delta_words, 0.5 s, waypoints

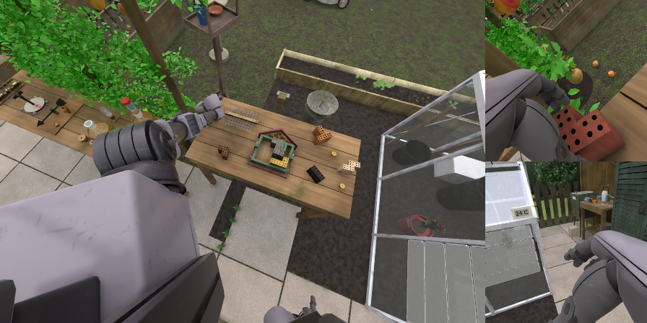R 289 733 -308, 62 74 26, 51 -13 -85, 96, tips 15 -12 123, 26 105 124, 5 106 125, -16 106 122, -40 102 103. L -239 885 681, 0 100 0, 82 0 -57, 75, tips 14 -2 124, 25 -92 125, 5 -92 125, -11 -40 66, -27 -37 59. Base. Head 72 69. Camera 954, 0 93 36, 100 0 0

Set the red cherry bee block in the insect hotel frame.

L right 0 tipaway 0 close 15t501492500i500508500m500508500r500500500l500500500 B500500500 E499500
